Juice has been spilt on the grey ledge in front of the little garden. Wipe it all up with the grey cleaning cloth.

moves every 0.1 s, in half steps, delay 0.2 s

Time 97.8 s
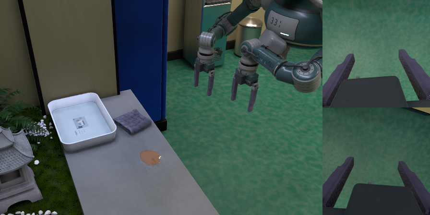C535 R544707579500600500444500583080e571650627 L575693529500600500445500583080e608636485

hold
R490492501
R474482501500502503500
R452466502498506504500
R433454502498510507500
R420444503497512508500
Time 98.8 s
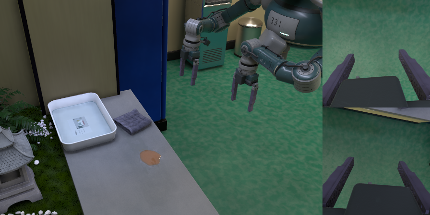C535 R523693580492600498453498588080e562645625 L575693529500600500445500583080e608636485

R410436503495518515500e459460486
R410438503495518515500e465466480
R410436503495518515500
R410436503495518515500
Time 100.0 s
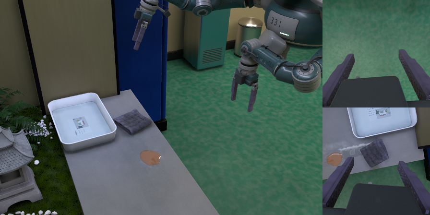C535 R468653581465594495487501599080e538619604 L575693529500600500445500583080e608636485

R489494499
R497500500
hold
hold
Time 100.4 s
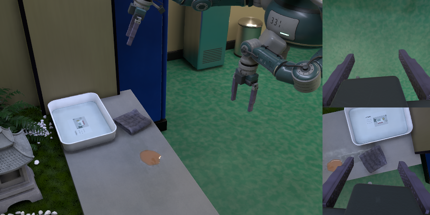C535 R463650582463593496489500599080e536611598 L575693529500600500445500583080e608636485

R500504500 L500502500
R500508500e500506500 L500508500e500508500
R500514500e500514500 L500516500e500516500
R500522500e500522500 L500522500e500524500
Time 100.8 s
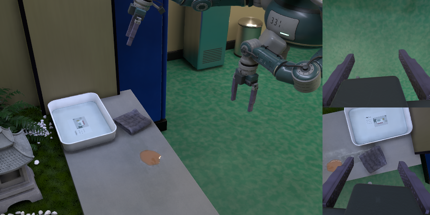C535 R463650581463593496489500599080e536612598 L575693529500600500445500583080e608636485

R500530500e500530500 L500530500e500530500
R500538500e500538500 L500538500e500538500
R500544500e500544500 L500544500e500542500
R500550500e500548500 L500550500e501546502
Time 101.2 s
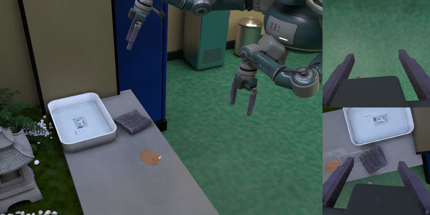C535 R463656581463593496489500599080e536616598 L575699529500600500445500583080e608641485

R500552500e501548502 L500550500e501546502
R500548500e501546502 L501546502e501544502
R500540500e500540500 L500540500e500540500
R500538500e500538500 L500538500e500540500
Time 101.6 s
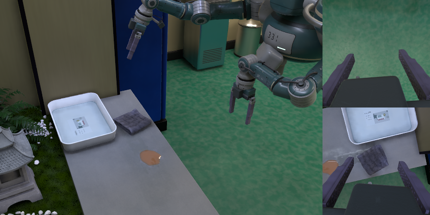C535 R463666581463593496489500599080e536626598 L575709529500600500445500583080e609650485

R500540500e500540500 L500540500e500540500
R500540500e500540500 L500540500e500540500
R500538500e500538500 L500538500e499538498
R500540500e500540500 L500540500e500540500
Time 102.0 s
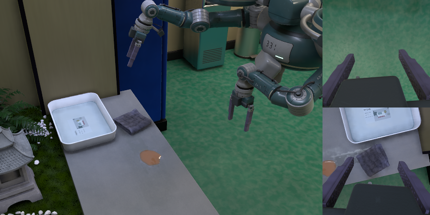C535 R463675582463593496489500599080e536634599 L575718529500600500445500583080e609659485

R500540500e500542500 L500542500e500542500
R502542499e500542500 L500544500e500542500
R500542500e500542500 L499542498e500542500
R500542500e500540500 L500540500e500542500
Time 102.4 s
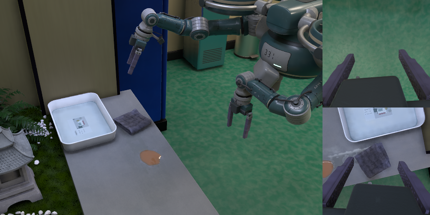C535 R463683581463593496489500599080e536643599 L575726529500600500445500583080e609667485

R500540500e500540500 L500538500e500540500
R500540500e500540500 L500540500e500540500
R500540500e500540500 L500540500e500540500
R500540500e500540500 L500540500e500540500
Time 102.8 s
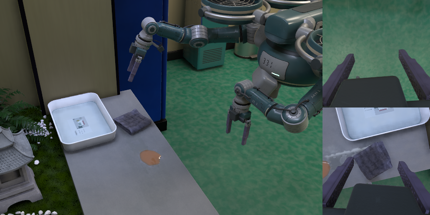C535 R463692581463593496489500599080e536652599 L575735529500600500445500583080e609676485

R500540500e500540500 L500540500e500540500
R500538500e500540500 L500540500e500540500
R500538500e500540500 L500538500e500540500
R500538500e500540500 L500538500e499540498
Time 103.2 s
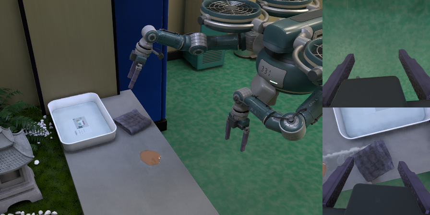C535 R463701581463593496489500599080e536660599 L575743529500600500445500583080e609684485

R500544500e500544500 L500544500e500544500
R500546500e500544500 L500546500e500544500
R500544500e500544500 L500544500e500544500
R500542500e500542500 L500542500e500542500
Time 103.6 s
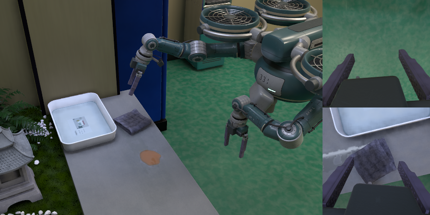C535 R463709581463593496489500599080e536669599 L575752529500600500445500583080e609693485

R500540500e500540500 L500540500e500540500
R500538500e500540500 L500538500e500540500
R500542500e500542500 L500542500e500542500
R500542500e500542500 L500542500e500542500
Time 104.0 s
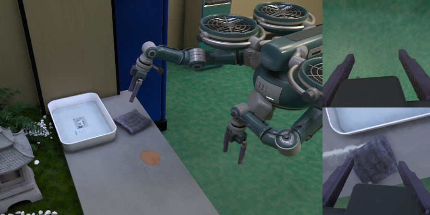C535 R463718581463593496489500599080e536678599 L575761529500600500445500583080e609702485

R500540500e500540500 L500540500e500540500
R500540500e500540500 L500538500e500540500
R500540500e500540500 L500538500e500540500
R500536500e499538498 L500536500e499538498
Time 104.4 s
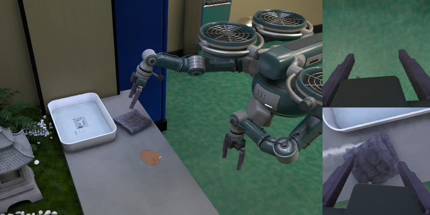C535 R463727581463593496489500599080e536687599 L575770529500600500445500583080e609711485

R500528500e499532498 L500528500e496536498
R500520500e499524498 L500522500e499526498
R501512502e500514500 L500512500e500514500
hold
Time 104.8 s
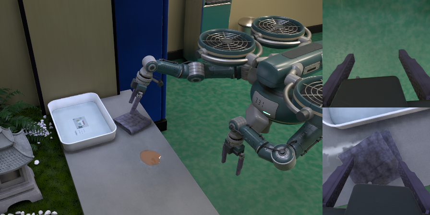C535 R463734581463593496489500599080e536695598 L575777529500600500445500583080e608719485

hold
hold
R500504500
R500516500
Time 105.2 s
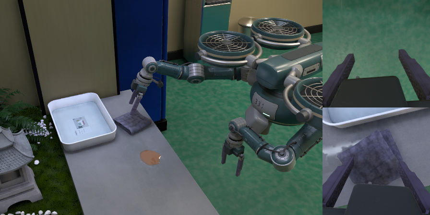C535 R463735581463593496489500599080e536696598 L575777529500600500445500583080e608721485

R498530501
R500548503499502498500
R503558503
R501558502
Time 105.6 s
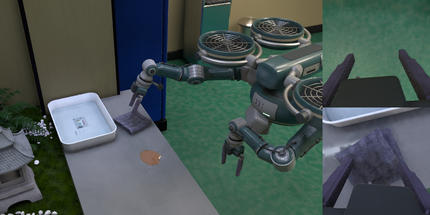C535 R463739582463593496489500599080e537698599 L575777529500600500445500583080e608721485

R501550502
R501540502
R501526502
R501514502
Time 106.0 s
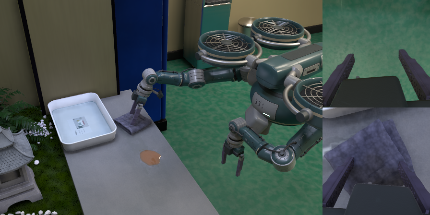C535 R463750582464593496489500599080e538704600 L575777529500600500445500583080e608721485

R501510502
hold
hold
R503508500502500499490
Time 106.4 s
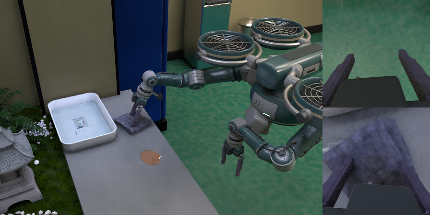C535 R463752582463593495489501599080e538706600 L575777529500600500445500583080e608721485

R503508500502500499490
R501508502500500497490
hold
hold
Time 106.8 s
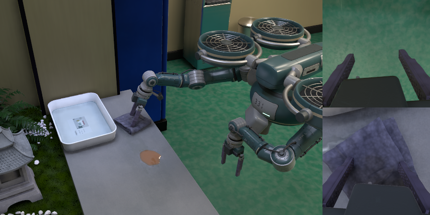C535 R463752582463593496489500599080e538706600 L575778529500600500445500583080e608721485

R504506499500500500490
R504508499500500500490
R504508499500500500490
R504508499
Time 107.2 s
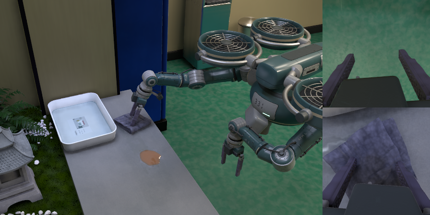C535 R463752582463593496489500599070e538705600 L575778529500600500445500583080e608721485

R504508499500500497490
R503508500500500497490
R503508500500500497490
R506508500500500500490
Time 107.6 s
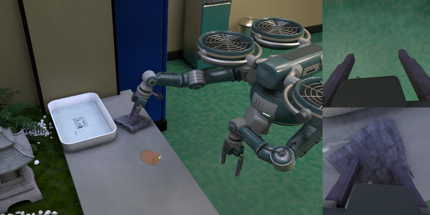C535 R463752582463593496489500599054e538705600 L575777529500600500445500583080e608721485

R506508500500500500490
R506508500500500497490
R504508499500500497490
R504510499502500499490
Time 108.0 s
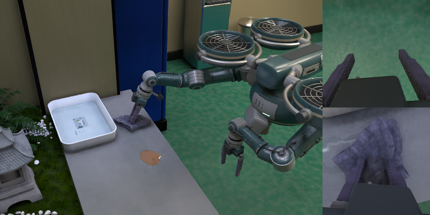C535 R463752582463593496490500599035e538706600 L575777529500600500445500583080e608721485

R503508500500500500490
R504508502500500497490
R506508500500500497490
R504508499502500499491
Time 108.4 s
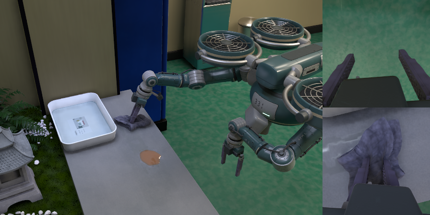C535 R463752582463593496489500599018e538705600 L575778529500600500445500583080e608721485

R506510500500502500492
R506508500499502498493
R504508502500500497493
R506508500502500499493
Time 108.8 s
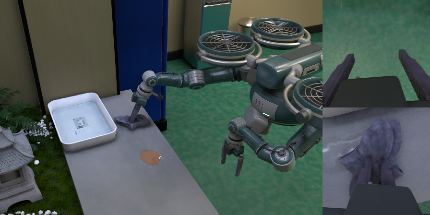C535 R463752582463593496490501599014e538706600 L575777529500600500445500583080e608721485

R506508500502500499500
hold
hold
hold
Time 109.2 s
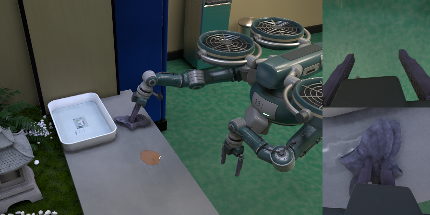C535 R463752582463593496489500599013e538706600 L574777529500600500445500583080e608721485

hold
hold
hold
hold
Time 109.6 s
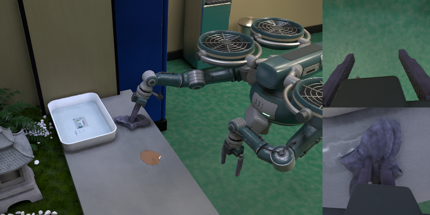C535 R463752582463593496489500599013e538705600 L574777529500600500445500583080e608721485

hold
hold
R508508493500500497500
R514508480500496494500
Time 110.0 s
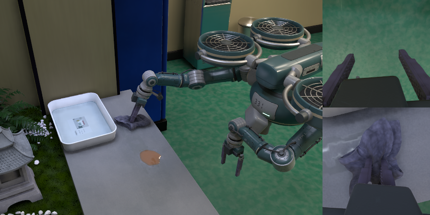C535 R463752582463593496489500599013e538705600 L574777529500600500445500583080e608721485

R523508456501490492500
R532508433502486490500
R540506415501482492500
R547506401501478492500
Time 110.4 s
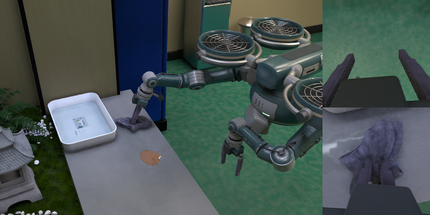C535 R465752577466594495485500599013e538705598 L574778529500600500445500583080e608721485

R552508397501476492500
R550506396500474494500
R547506401500474497500
R542506411500476497500
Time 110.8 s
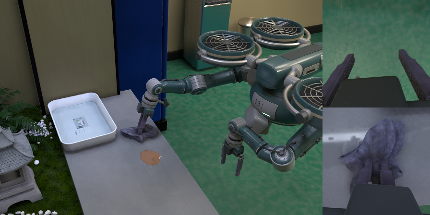C535 R474752558471595492471500596013e539707591 L575778529500600500445500583080e608721485

R537506423499480498500
R535506430499480498500
R533506434499482498500
R532506436499482498500
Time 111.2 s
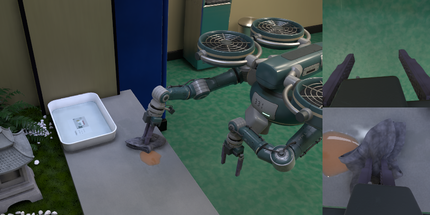C535 R481752541472595488458500591013e540708582 L575777529500600500445500583080e608721485

R532506436499482498500
R530506434497482500500
R530506434498482501500
R532506436498484501500
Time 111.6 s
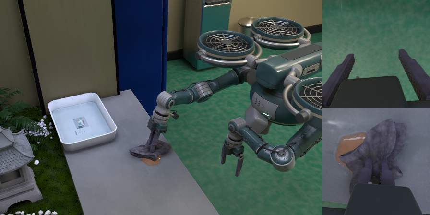C535 R487752528474595484448500585013e542707576 L575778529500600500445500583080e608721485

R532506436497484503500
R530506434495482504500
R523506435492484507500
R513506441489488509500
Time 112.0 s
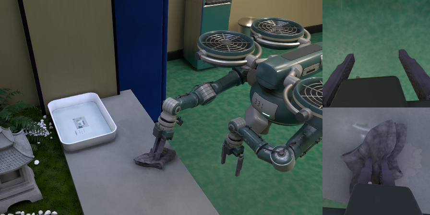C535 R492752516473594480440500580013e545706569 L574778529500600500445500583080e608721485

R499504450488490513500
R486504459486494515500
R474502473485498516500
R464500486485500516500
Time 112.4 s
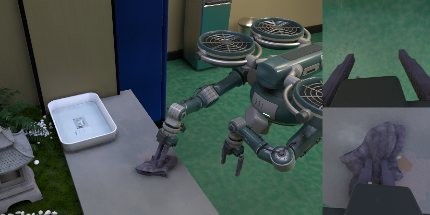C535 R493752505468590472434500576013e548706565 L575778529500600500445500583080e608721485

R460500503488504513500
R459500522494508508500
R462500541500510503500
R465502554504510499500
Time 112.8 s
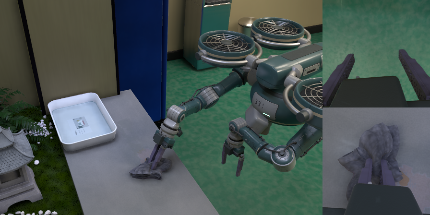C535 R487751503459584465436501577013e547708566 L575778529500600500445500583080e608721485

R470504560505512496500
R471506565506514495500
R474506565506514495500
R474506568505514493500
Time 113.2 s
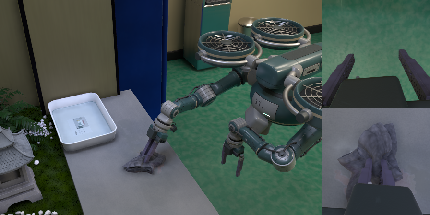C535 R480751513457585469443501582013e545708570 L575778529500600500445500583080e608721485

R474506568503514495500
R475506569505516496500
R481508569506516495500
R485508571508516491500
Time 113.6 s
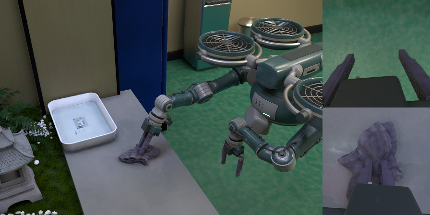C535 R474751526458587474450501586013e543708575 L575778529500600500445500583080e608721485

R492506576508516488500
R501508589508518482500
R505508601510520481500
R506506611508524482500
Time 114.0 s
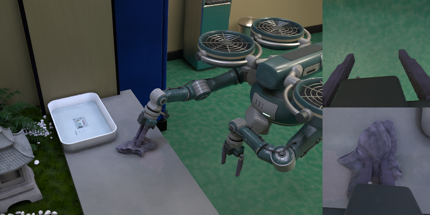C535 R471751540461590482459501591012e541707580 L575777528500600500445500583080e608721485

R500506616507526486500
R489506615505526490500
R478506609503526497500
R474506599503524503500
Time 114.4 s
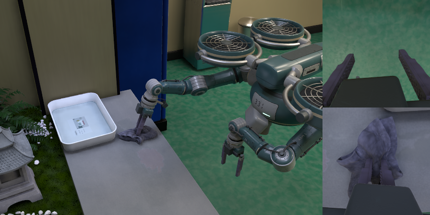C535 R471752561468594490473501596012e539707590 L575778529500600500445500583080e608721485

R477506581502520506500
R483506560501514504500
R488506542501510502500
hold
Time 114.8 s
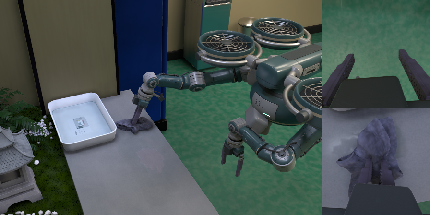C535 R465752578465594495486501599012e538706598 L575778529500600500445500583080e608721485

R499506511503504500500
hold
hold
hold
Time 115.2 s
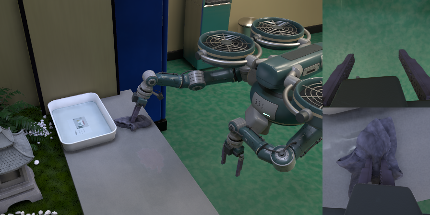C535 R464752582464593495488501599012e538706599 L575778529500600500445500583080e608721485

R502502506502504499540
R502500506502504499540
R502498506502502499540
R501496504502502499540
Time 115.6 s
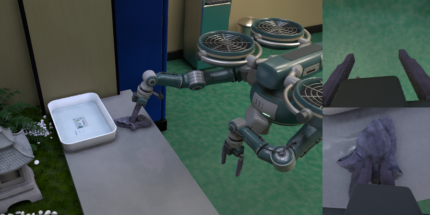C535 R464751582464593495489501599012e538706599 L575778529500600500445500583080e608721485

R501492502502502499540
R502486499500500500540
R502472499500500500539
R504456502
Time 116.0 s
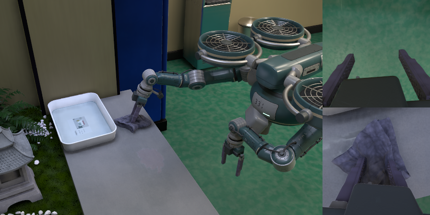C535 R464750582465594497490500599045e538705599 L575778529500600500445500583080e608721485

R514434501
R525422502
R539424503
R549432505
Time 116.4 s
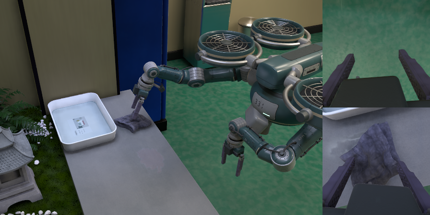C535 R466739582465593496490500599079e537702600 L575778529500600500445500583080e608721485

R545450503
R534466502
R518484500
hold
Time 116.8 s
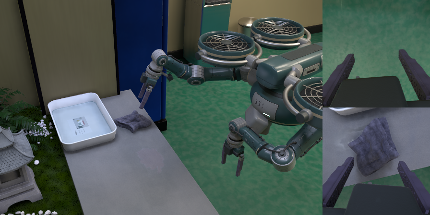C535 R475726583464593497490500599079e538702604 L575778529500600500445500583080e608721485

R501500502
hold
R500500500
hold
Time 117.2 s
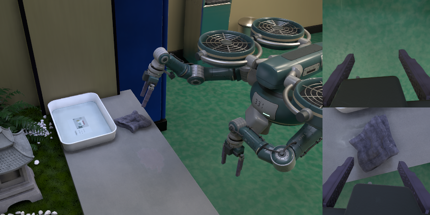C535 R477725583465594496490500599079e538702605 L575778529500600500445500583080e608721485

hold
hold
hold
hold
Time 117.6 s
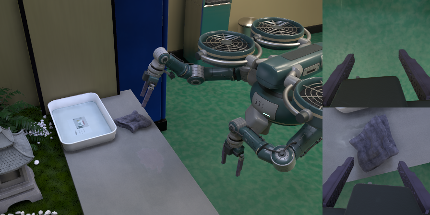C535 R477725583465594496490500599079e538702605 L575778529500600500445500583080e608721485

hold
hold
hold
hold
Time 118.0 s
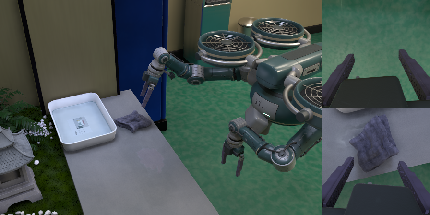C535 R477725583465594496490500599079e538702605 L575778529500600500445500583080e608721485

hold
hold
hold
hold
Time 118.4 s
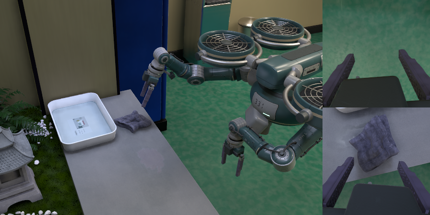C535 R477725583465594496490500599079e538702605 L575778529500600500445500583080e608721485

done
